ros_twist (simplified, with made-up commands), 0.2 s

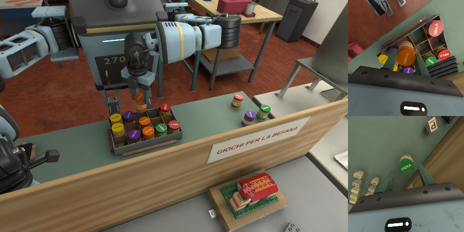R 641 -330 100, 1 0 -100, 71 70 0, 61. L 353 3 146, 0 0 -100, 71 71 0, 44. Base. Camera 917 -95 631, -64 28 -72, 35 94 6

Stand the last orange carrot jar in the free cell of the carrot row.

right_twist: {linear: {x: 0.005, y: 0.000, z: -0.027}, angular: {x: 0.00, y: 0.00, z: 0.00}}
right_gripper: {position: 0.061}
left_twist: {linear: {x: 0.009, y: 0.000, z: -0.045}, angular: {x: 0.00, y: 0.00, z: 0.00}}
left_gripper: {position: 0.040}
cmd_vel: {linear: {x: 0.000, y: 0.000}, angular: {z: 0.00}}
